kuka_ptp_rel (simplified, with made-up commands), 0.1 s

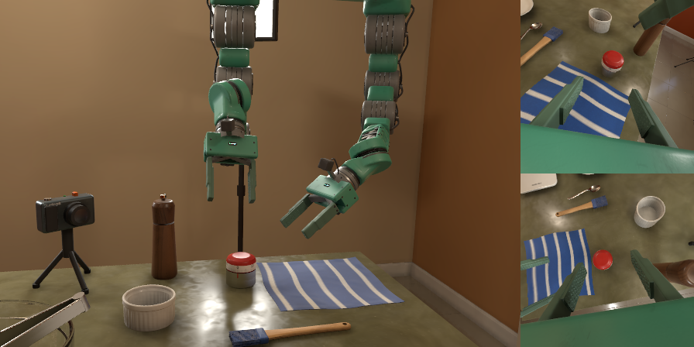R joints 11 -7 -7 130 32 -98 -163, 462 -316 178, 56 -6 -82, 1 -100 8, 76. L joints -28 -14 56 42 64 -61 131, 466 -176 110, 22 -78 -59, -96 -27 0, 78. Torso joints 502. Camera 1419 -472 403, -96 22 -18, 22 98 2

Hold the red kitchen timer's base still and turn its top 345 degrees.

R: PTP_REL {A1 -0.63, A2 1.49, A3 -0.28, A4 -2.74, A5 0.24, A6 -0.82, A7 -0.31}
L: PTP_REL {A1 -0.78, A2 3.92, A3 -5.36, A4 -1.73, A5 5.57, A6 4.15, A7 -7.11}
